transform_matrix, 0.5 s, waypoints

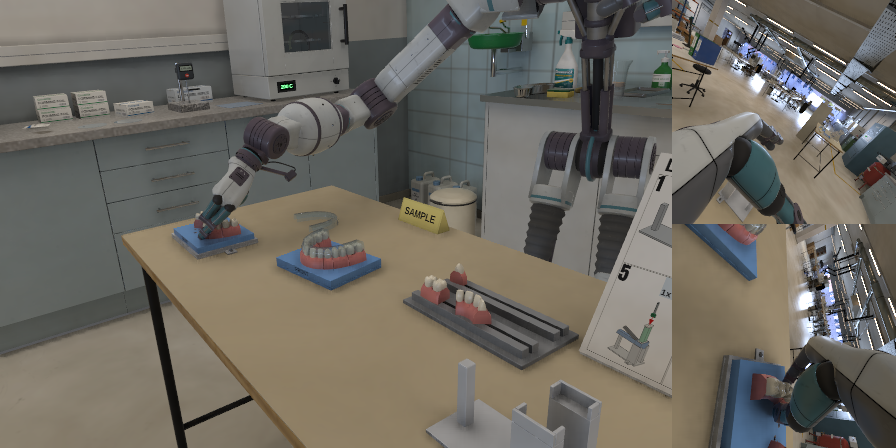R 730 -598 45, 35 -55 -76, 85 53 1, 13, tips 22 36 153, 23 83 155, 9 56 78. L 715 221 464, 43 -81 -39, -89 -45 -5, 119, tips 21 13 152, 30 -130 154, 6 -130 154. Camera 1411 376 449, -71 -61 -34, -64 77 -6
right matrix: -0.398 0.849 0.348 0.730 0.650 0.529 -0.547 -0.598 -0.648 0.008 -0.762 0.045; gripper: 0.013; thumb: 0.022 0.036 0.153; index: 0.023 0.083 0.155; middle: 0.009 0.056 0.078
left matrix: 0.140 -0.890 0.434 0.715 -0.371 -0.454 -0.810 0.221 0.918 -0.048 -0.394 0.464; gripper: 0.119; thumb: 0.021 0.013 0.152; index: 0.030 -0.130 0.154; middle: 0.006 -0.130 0.154

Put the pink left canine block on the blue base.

right matrix: -0.398 0.849 0.348 0.730 0.649 0.529 -0.546 -0.598 -0.648 0.008 -0.762 0.058; gripper: 0.020; thumb: 0.022 0.031 0.153; index: 0.023 0.086 0.155; middle: 0.009 0.054 0.091
